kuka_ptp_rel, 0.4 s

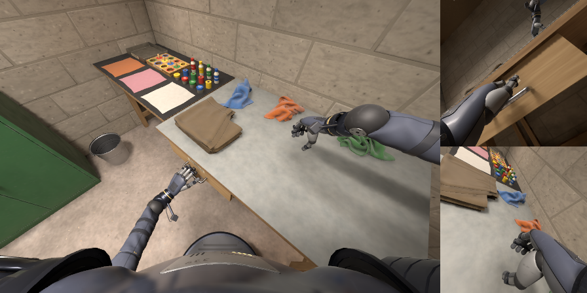R joints 95 79 -101 126 61 -56 46, 478 -301 938, 0 0 -100, 98 17 0, 50, tips 15 14 124, 21 79 125, 4 79 126, -12 80 122, -27 82 109. L joints -8 12 -5 70 138 -54 -134, 460 132 665, 64 -58 -50, -37 34 -87, 0, tips 64 -95 80, 23 -80 105, 5 -84 111, -13 -78 106, -32 -92 108. Torso joints 662. Base. Head 0 53. Camera 125 0 1365, 61 0 -80, 0 -100 0

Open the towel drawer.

R: PTP_REL {A1 0.01, A2 -0.03, A3 0.01, A4 0.02, A5 -0.02, A6 -0.04, A7 0.05}
R: GRIP(50.5)
L: PTP_REL {A1 0.98, A2 -0.70, A3 0.33, A4 -2.94, A5 0.02, A6 -1.61, A7 -1.34}
L: SET_little({little_x -0.8, little_y -4.7, little_z -1.6})
